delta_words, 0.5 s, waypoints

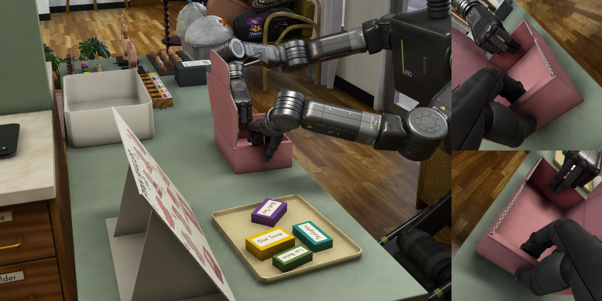R 34 592 1579, -2 100 5, 24 5 -97, 9, tips 15 34 124, 24 58 126, 6 58 126, -10 40 66, -21 39 59. L 86 594 1357, -17 97 16, 23 20 -95, 4, tips 14 -37 122, 23 -56 124, 5 -57 123, -10 -44 55, -22 -42 51. Base. Camera 636, -1 39 92, 100 3 0

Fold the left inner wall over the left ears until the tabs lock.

R right 1 down 4 tipaway 0 close 9t500504500i499500500m500499499r499500503l500500500 L right 2 down 18 away 2 tipnear 12 ccw 2 tipright 11 close 4t502481493i499509496m500509496r500500501l501501501 B500500500
